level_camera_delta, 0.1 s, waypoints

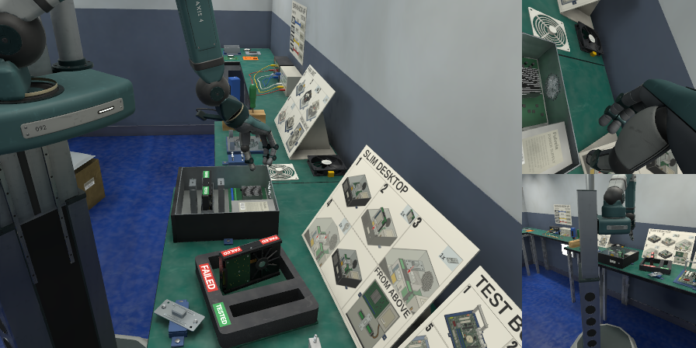R 9 460 927, 17 97 -19, 76 0 65, 33, tips 15 22 125, 24 71 125, 7 71 125. Base. Camera 661, 1 47 88, 100 -2 0

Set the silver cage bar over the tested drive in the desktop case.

R497499501500500500501t500500500i501501500m500500500 B437503437
